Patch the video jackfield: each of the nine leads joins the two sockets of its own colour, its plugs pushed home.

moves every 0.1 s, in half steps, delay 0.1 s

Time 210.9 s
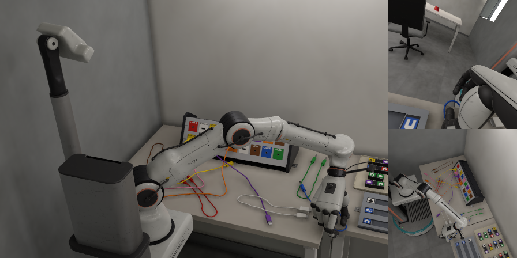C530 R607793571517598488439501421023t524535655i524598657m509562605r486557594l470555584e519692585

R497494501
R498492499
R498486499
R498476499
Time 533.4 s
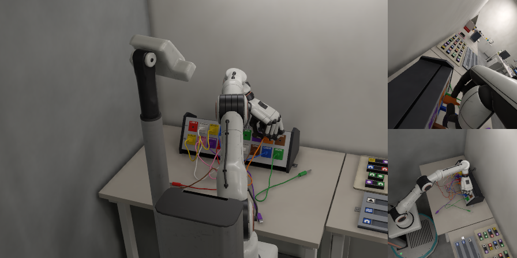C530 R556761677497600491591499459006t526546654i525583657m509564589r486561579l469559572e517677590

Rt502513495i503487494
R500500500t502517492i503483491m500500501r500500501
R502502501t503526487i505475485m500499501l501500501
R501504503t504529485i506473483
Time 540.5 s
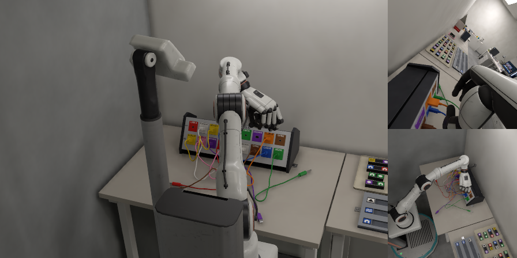C530 R553747674501599489587494451013t524543654i525591657m509561604r486557591l470555582e515676590

Rr500500502
hold
B501505500
B504517500
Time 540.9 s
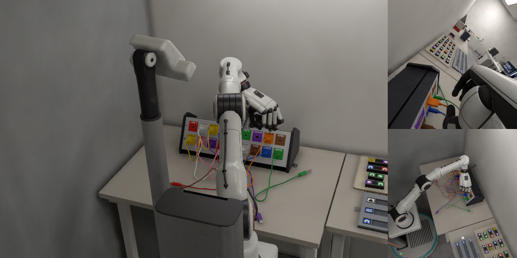C530 R554747674501599488587494451013t524543654i525591657m509562605r486557594l470555584e515676590

B507530500
B508534500
B506528500
B502513500
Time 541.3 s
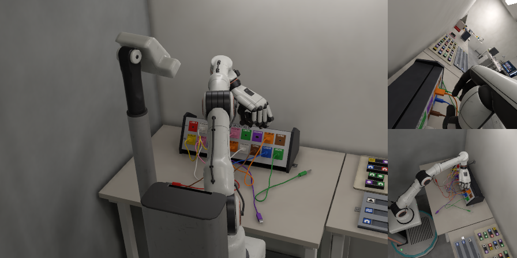C530 R542747682501599488587493451013t524543654i525591657m509562605r486557594l470555584e504676598

hold
hold
hold
hold
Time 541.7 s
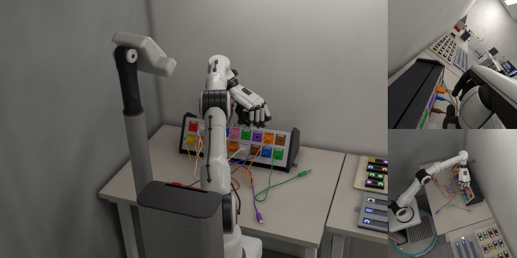C530 R542747681501599488587494451013t524543654i525591657m509562605r486557594l470555584e504676598

hold
hold
hold
R503496492498494506500
R502494488494486511500
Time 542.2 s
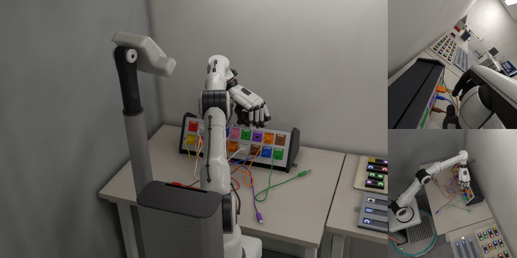C530 R542747681501599488587493451013t524543654i525591657m509562605r486557594l470555584e504676598

R503490480489476519500
R501488473484466528500
R504486465481454536500
R504486459481446542500
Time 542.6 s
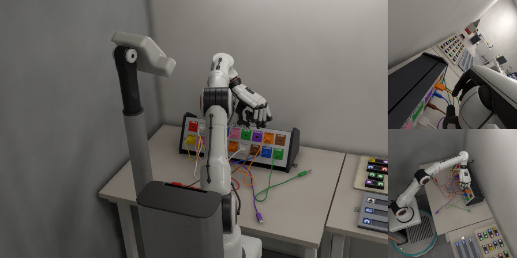C530 R541746677490597479594503467013t524543654i525591657m509562605r486557594l470555584e506672594

R503490456481444542500
R500494458484444541500
R498498457485444542500
R499500455488444540500
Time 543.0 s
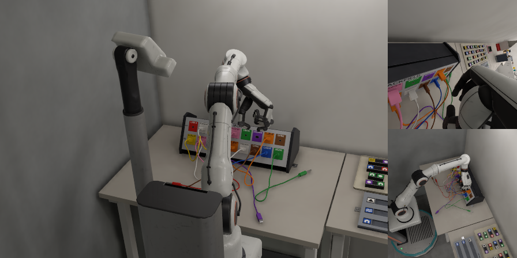C530 R541744666473585454593535511013t524543654i525591657m509562605r486557594l470555584e511663586

R497502454490442541500
R495504454492442540500
R498508453496442541500
R496508452498440542500
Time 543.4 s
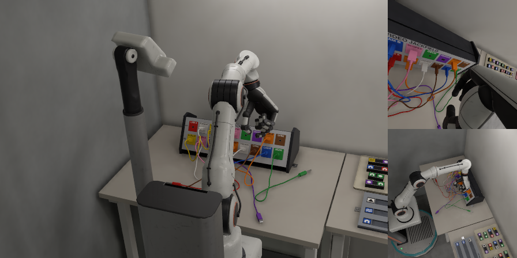C530 R540744656475572435565562544013t524543654i525591657m509562605r486557594l470555584e514659580

R494512449499442540500
R493514447501442540500
R496516446504442544500
R496518444506442544500
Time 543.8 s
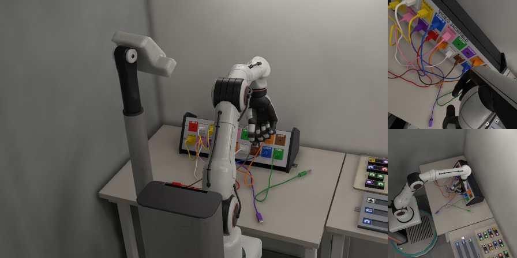C530 R539747646484565426524576561013t524543654i525591657m509562605r486557594l470555584e516656576

R495522441506444542500
R495524443509444541500
R494528439511444542500
R495532437513444543500
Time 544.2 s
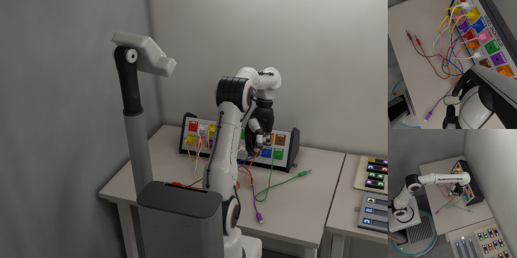C530 R539752634497566425471572564013t524543654i525591657m509562605r486557594l470555584e518654571

R495536435514444543500
R498540434515444541500
R498546434515444541500
R497552431517444542500
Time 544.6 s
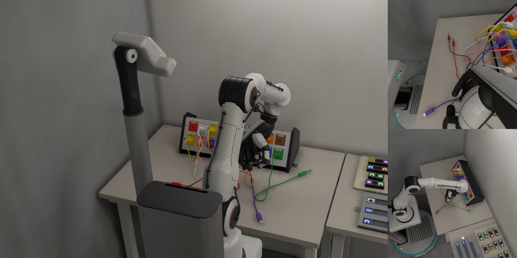C530 R539760620507575434426549547013t524543654i525591657m509562605r486557594l470555584e521653568

R498556434520444541500
R502558435520444539500
R500556445518450534500
R501550454515456529500
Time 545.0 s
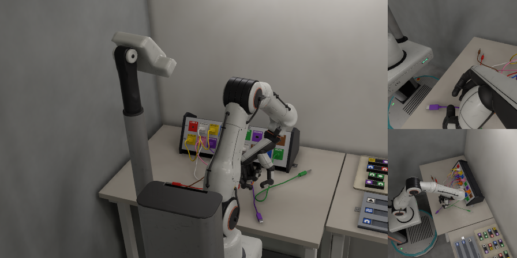C530 R539773607508586450402517514013t524543654i525591657m509562605r486557594l470555584e524654568

R502536469512470521500
R500522481506482513500
R501510492502490505500
R499502496
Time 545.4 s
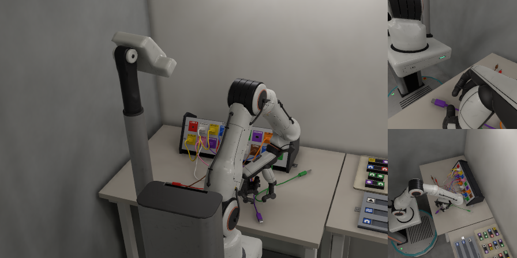C530 R539782601504592460400500490013t524543654i525591657m509562605r486557594l470555584e528656570

hold
hold
R499504485498498499500
R499512472498496499500
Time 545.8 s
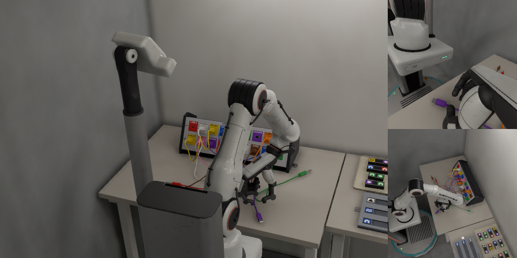C530 R539783599505591460401500488013t524543654i525591657m509562605r486557594l470555584e528656570

R499522468499496497500
R497532471499496497500
R498534482
R500530494
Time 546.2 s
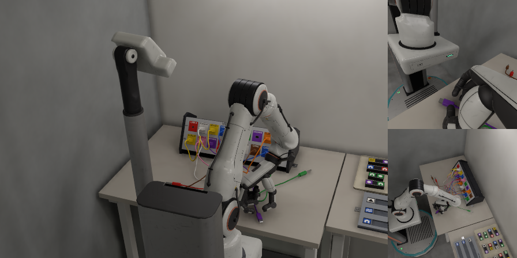C530 R539789594507591459401501485013t524543654i525591657m509562605r486557594l470555584e528657570

R501522498
R498512499
R498504499
hold
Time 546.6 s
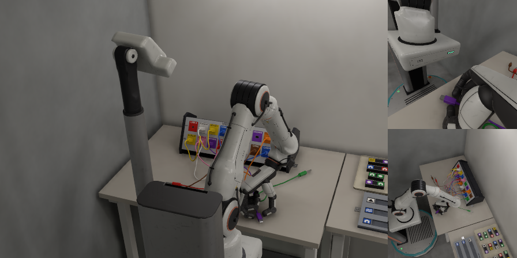C530 R539793594507591459401501485013t524543654i525591657m509562605r486557594l470555584e530659573

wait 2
Rt500504500i500495500
hold
Rt500504500i500495500
Ri500495500
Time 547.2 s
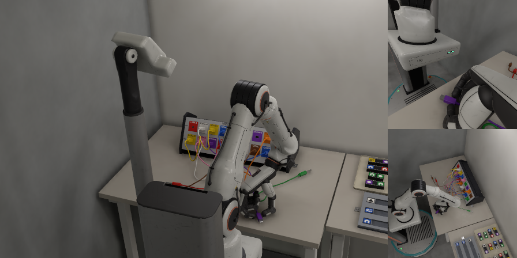C530 R539793594507591459401501485008t524545654i525588657m509562605r486557594l470555584e530659573

Rt500502500i501495500
Rt500502500i501495500
Rt500503500i500498499
Rt500502499i500497498m500500499r500500499l500500499
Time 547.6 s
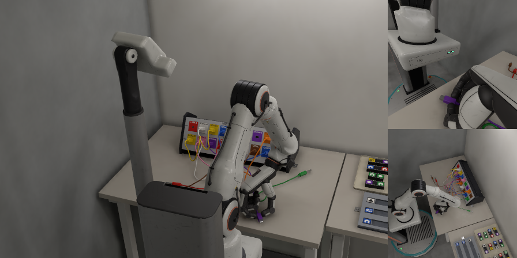C530 R539793594507591459401501485003t524548654i526583657m509562605r486557594l470555584e530659573

Rt501506497i501493496m500500496r500500496l500500497
Rt501509496i502490495m500499495l501500496
Rm500500495r500500496l501501496
Rt501509496i502490495m500500495r500500496l501501496
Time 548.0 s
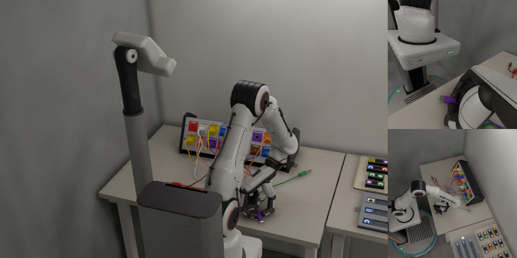C530 R539793594507591459401501485001t524549654i526581656m509562601r486557591l470555582e530659573

Rm500500496r500500496l501501496
Rm500500496r500501496
Rm500500496r499501496l500501497
R501496498t502514494i503486493m500500496r499501496l500501497
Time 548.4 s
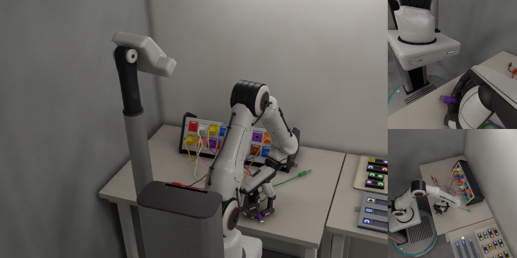C530 R539793594507591459401501485001t524549654i526581656m509562596r487557586l470557577e530659573

R501492498t502515494i503485492m500500496r499501496l500501497
R500480500500502500500i502484492m500501497l500501498
R499464504500506500500r500502498
R499446510502518501500t502515493m500502498l500501499
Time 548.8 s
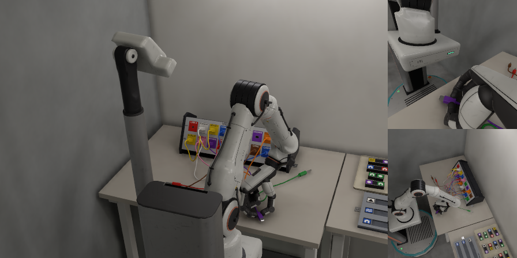C530 R539791594507591459401501486001t524550654i526581657m510562591r486558581l469558573e529658572

R497432520504534499500
R496424530507550498500r499502499
R493424538509562499500
R494428540511570498500
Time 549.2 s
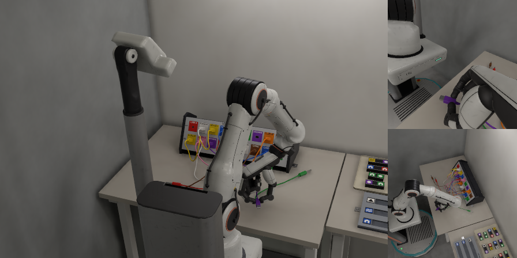C530 R537777599498592462400502510002t524550654i526581657m509564589r486560580l469559572e526652562

R494436542510574495500
R494444542508576494500
R492452542509576493500
R490456541510576491500
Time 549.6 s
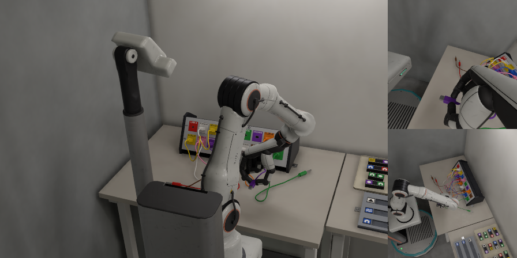C530 R535763609483595473420502560002t524550654i526581657m509564589r485561580l469559572e519644548

R491458539510574491500
R491460539510574491500
R491464537508570490500
R492470535506566489500
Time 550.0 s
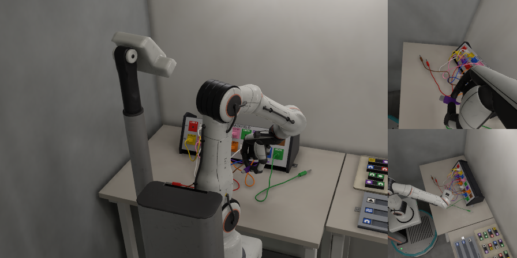C530 R533754619478597490465502594002t524550654i526581657m509564589r485561580l469559572e504639531

R493478533503560491500
R494486530501552492500
R495492526501544492500
R497494520501538492500
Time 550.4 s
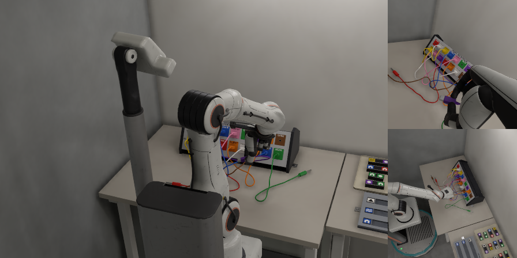C530 R531749628481598501514502599002t524550654i526581657m509564589r485561580l469559572e493640516

R498494518500534494500
R498496518500530494500
R498498518498526495500
R498496516499524496500
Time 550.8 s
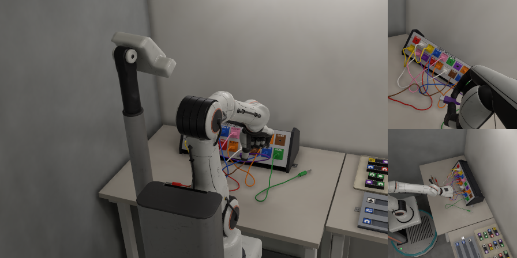C530 R531748632486599504538502592002t524550654i526581657m509564589r485561580l469559572e493640512

R499496515499524496500
R497496514499524496500t503515493
R498496516499524496500
R498496516497528497500
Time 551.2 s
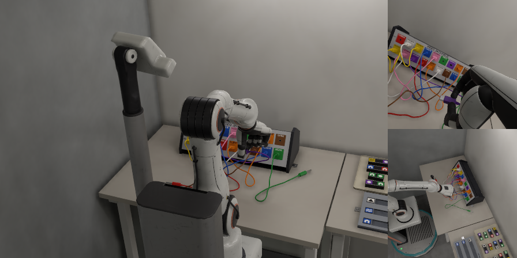C530 R531748635489599505553502585002t524550654i526581657m509564589r485561580l469559572e495640512

R498496518497532497500
R498494525498540495500
R499492532496548494500
R504490542494556494500
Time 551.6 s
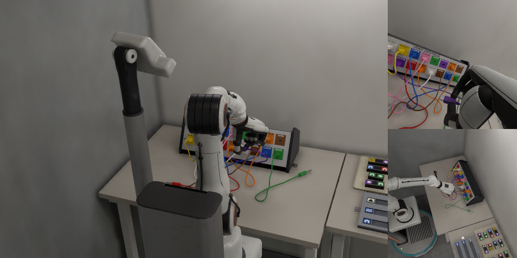C530 R530747639492600506572502569002t524550654i526581657m509564589r485561580l469559572e498640517

R509490552492564493500
R515496560491566497500
R519504562490564499500
R523510561489562500500
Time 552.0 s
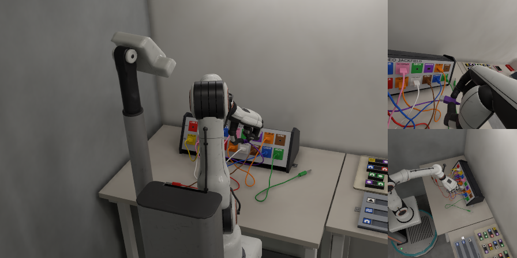C530 R532745650498600503595501530002t524550654i526581657m509564589r485561580l469559572e500640538

R523518561491562501500
R524526557493560502500
R522530552495554502500
R519532547497546503500
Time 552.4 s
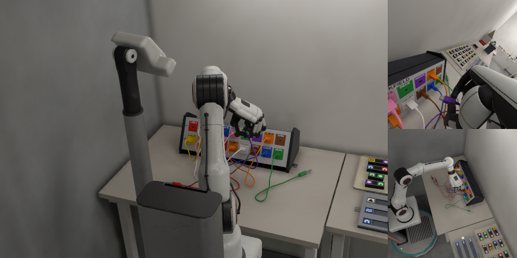C530 R537748663497600498599502483002t524550654i526581657m509564589r485561580l469559572e501650568

R516526533497532501500
R512518519499516502500
R506508508501506503500
hold
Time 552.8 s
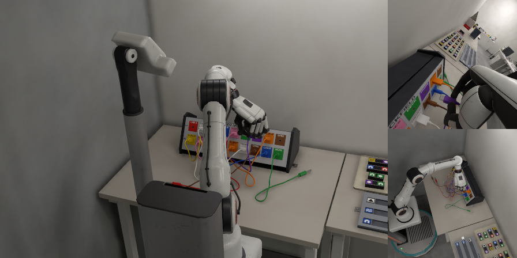C530 R540754672495600496591503458002t524550654i526581657m509564589r485561580l469559572e504661584

hold
R501498498
hold
R506504508497500497500
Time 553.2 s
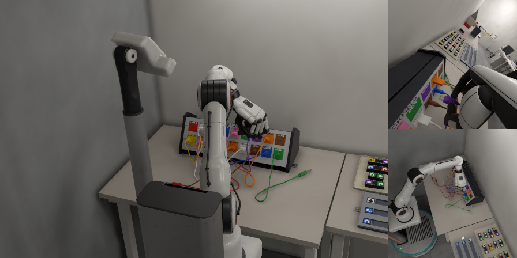C530 R540754672495600497591504458002t524550654i526581657m509564589r485561580l469559572e504661584

R509512522491500495500
R513518530487500495500
R515518531487500495500
R510510520
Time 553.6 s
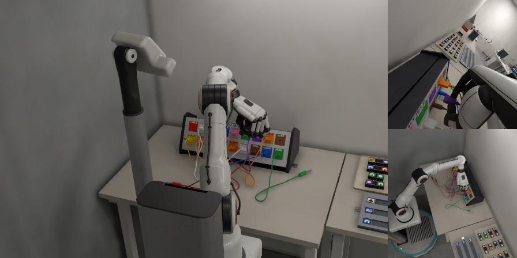C530 R542757677498599489591497458002t524550654i526581657m509564589r485561580l469559572e504668591

R504504508499500497500
hold
hold
hold
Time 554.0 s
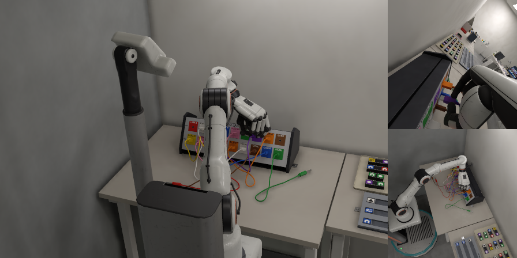C530 R543758679500599487591495458002t524550654i526581657m509564589r485561580l469559572e504673596

hold
hold
R501498496
hold
R501498496
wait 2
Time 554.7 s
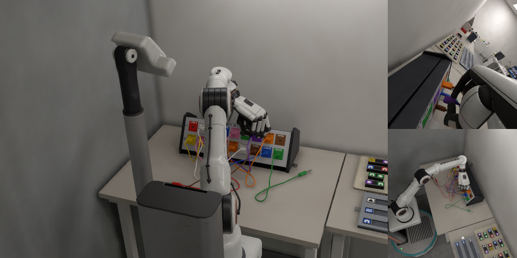C530 R543758679500599488591495458002t524550654i526581657m509564589r485561580l469559572e504673595

R503500503497500501500
R506504508496500501500
R507508511
R506506508
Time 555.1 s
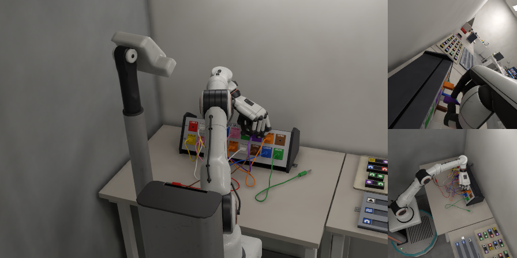C530 R544759680499599485591494458002t524550654i526581657m509564589r485561580l469559572e505675597

R503500503500500500500
hold
hold
R501500498
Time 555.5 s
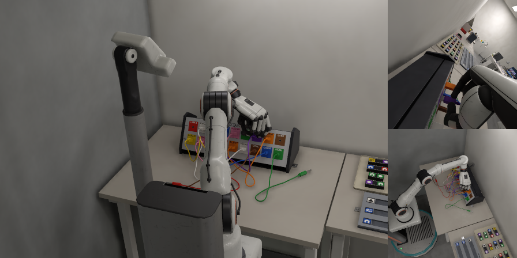C530 R544760681500599485591494458002t525550654i526581657m509564589r485561580l469559572e505678599

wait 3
R503502499t503523489i505477486m500500501
R502504501t504528485i506473482
Rt504529484i506472481
R503506503
R505506504m500500499
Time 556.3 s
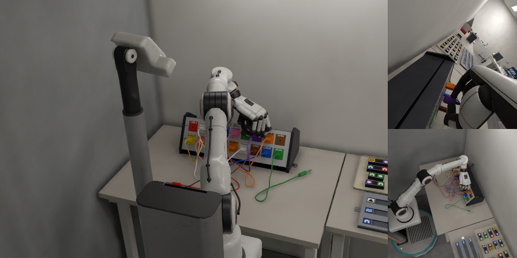C530 R544760682500599485590494458002t524550654i526581657m509564590r485561580l469559572e505678599

R503506503
hold
hold
hold
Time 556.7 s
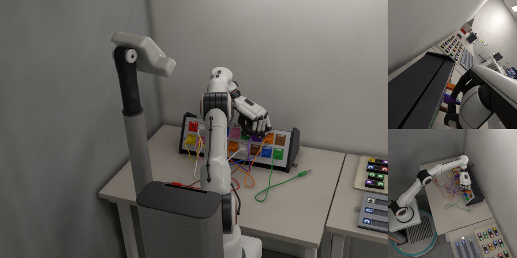C530 R544760682500599485590494458001t524550654i526581657m509564589r485561580l469559572e505679600

hold
hold
hold
R502504501497498497500
R500506500496496494500
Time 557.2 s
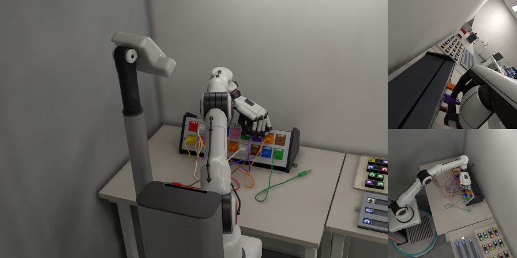C530 R545760682500599485590493458001t524550654i526581657m509564589r485561580l469559572e505679600

R500506500501502503500
R502504501505508510500
R504504501499502502500
R501506503494494492500
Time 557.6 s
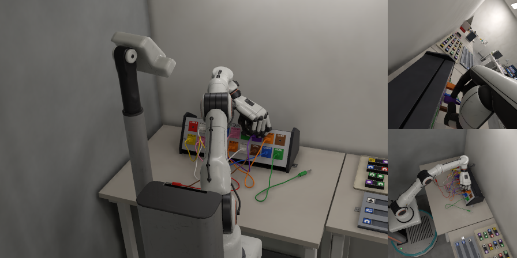C530 R544760682499599486589495456001t524550654i526581657m509564589r485561580l469559572e505680600

R499506502500498500500
R504504501504506512500
R504504501501502504500
R502506501494494492500
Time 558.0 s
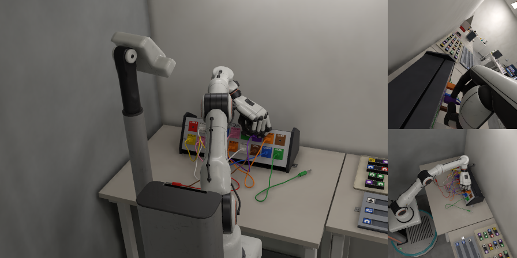C530 R544760683499599485589494456001t524550654i526581657m509564589r485561580l469559572e505681601

R502506501498498499500
R504506501504506512500
R504506501504502508500
R502508501499496497500
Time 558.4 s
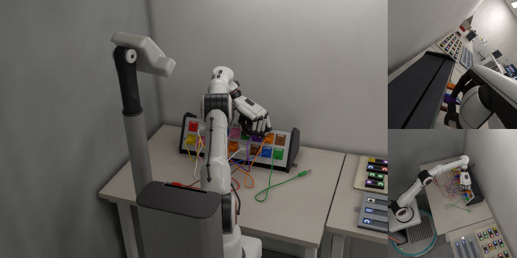C530 R544761683498599486589495455001t524550654i526581657m509564589r485561580l469559572e505680601

R502508501497496497500
hold
hold
R503502499t504522489i504477487
R503500497t501508497i501492496
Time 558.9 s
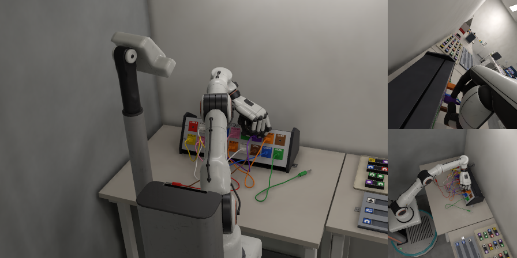C530 R544761683501599485590493456001t524550654i526581657m509564589r485561580l469559572e505681601

R503498497t500499500i499500500
Ri499502500
R501498496t500498500i500502500
R499498491t500498500i500502500
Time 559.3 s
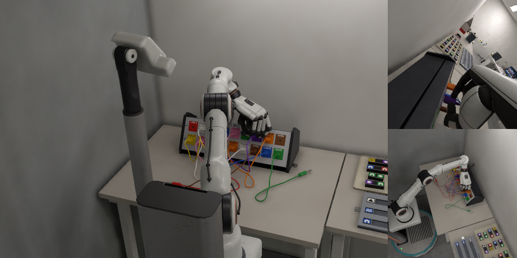C530 R545761683500599485590493457004t524548655i525583657m509564589r485561580l469559572e505680601

R496496482503498503500t500495500i499507500m500499503r500499502l500499502
R493494472509496505500t500494500i499508500m500499508r500500505
R492496468511496506500t500497500i499507500m500499508r500498505l501497507
R494494475511496506500t501501500i500502499m499500509r501495506l501499504
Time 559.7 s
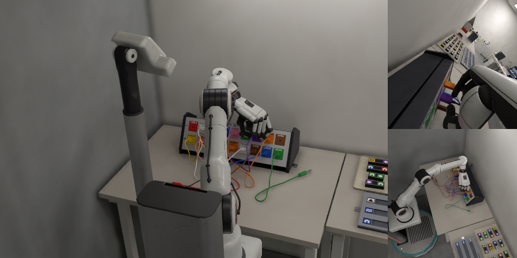C530 R543760679498599488591497459012t524543655i525589657m510563594r485560583l468558574e505674596

R496498486507498505500m499499508r501497506l502497505
R498498493t500501500m500499507r500498505l501498504
Ri499500500m500500503l501498504
Rm500500502r500500503
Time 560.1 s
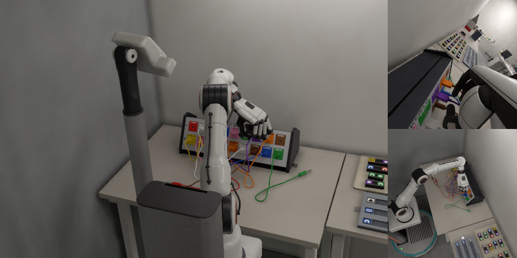C530 R543760677497600492592500460011t525544655i525590656m509562604r486556590l470555581e504668591

Rt500502500i500498501r500501503l500501503
Rt500504500i500496501
R499500497t500504500i500495500
R498502499t500503500i501494500
Rt500502500i501494500
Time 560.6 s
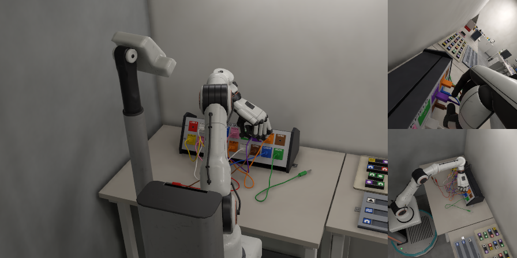C530 R542760677496600492592500460005t524548655i525587657m509562605r486557594l469555585e504668591

R500500500t500502500i501494500
Rt500503500i500494500
Rt500503500i500494500
Rt500504500i501494500
